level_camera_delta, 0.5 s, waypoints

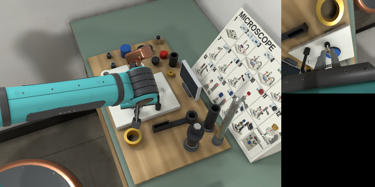R -19 784 501, -6 94 34, -99 0 -16, 17. Camera 864, -1 82 57, 100 1 0

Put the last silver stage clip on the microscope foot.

R500514500500500500483
